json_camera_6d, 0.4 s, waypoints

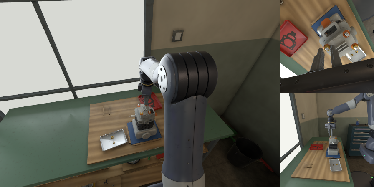R 35 42 735, 0 76 65, -11 64 -76, 18. Base. Camera 758, 0 -76 -65
{"arm": {"position": [0.035, 0.042, 0.735], "rotation": [0.994, 0.072, -0.086, -0.112, 0.645, -0.756], "gripper": 0.018}, "base": [0.000, 0.000, 0.000]}

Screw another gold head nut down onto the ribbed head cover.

{"arm": {"position": [0.034, 0.048, 0.740], "rotation": [0.653, -0.495, 0.572, 0.757, 0.421, -0.500], "gripper": 0.018}, "base": [0.000, 0.000, 0.000]}
